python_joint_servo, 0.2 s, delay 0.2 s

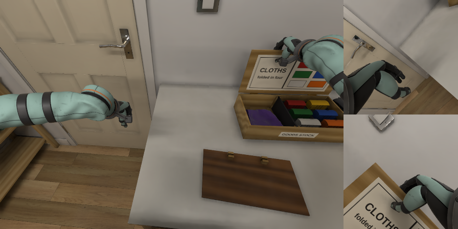R joints 70 52 -36 59 57 -40 32, 781 -344 266, 55 2 -84, 84 3 55, 23, tips 13 22 105, 18 58 106, 3 57 105. L joints 76 70 -75 117 69 -75 96, 527 211 123, 0 0 -100, -100 2 0, 22, tips 13 -22 104, 18 -57 105, 3 -56 105. Torso joints 223. Base. Head 5 38. Camera 158 7 566, 68 7 -73, 9 -100 -1
right.servo_j([1.227, 0.905, -0.637, 1.029, 0.990, -0.694, 0.562])
right.gripper.move(0.023)
right.move_thumb(0.013, 0.022, 0.105)
right.move_index(0.018, 0.058, 0.106)
right.move_middle(0.003, 0.057, 0.105)
left.servo_j([1.329, 1.227, -1.308, 2.037, 1.210, -1.318, 1.674])
left.gripper.move(0.022)
left.move_thumb(0.013, -0.022, 0.104)
left.move_index(0.018, -0.057, 0.105)
left.move_middle(0.003, -0.056, 0.105)
torso.move(0.223)
base.move(0.000, 0.000, 0.000)
head.move(0.088, 0.664)

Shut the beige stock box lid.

right.servo_j([1.189, 0.938, -0.621, 1.111, 0.970, -0.724, 0.618])
right.gripper.move(0.022)
right.move_thumb(0.012, 0.022, 0.105)
right.move_index(0.017, 0.056, 0.105)
right.move_middle(0.003, 0.057, 0.106)
